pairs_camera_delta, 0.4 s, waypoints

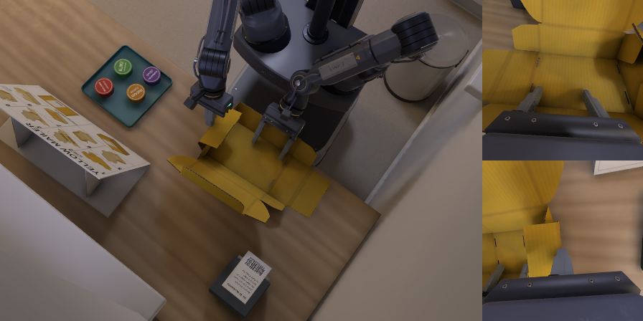R -87 -111 1546, -9 59 80, -83 -49 27, 0. L 79 -38 1598, -43 79 44, -84 -53 13, 80. Base. Camera 1513, 5 -32 -95

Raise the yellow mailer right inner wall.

R: position x=+7 y=+10 z=+10 rotation rx=+0.1 ry=-0.9 rz=+0.5 grip=+1 | L: position x=+1 y=+3 z=+9 rotation rx=+1.3 ry=+0.7 rz=-0.2 | base forward=+0 left=+0 turn_left=+0.0
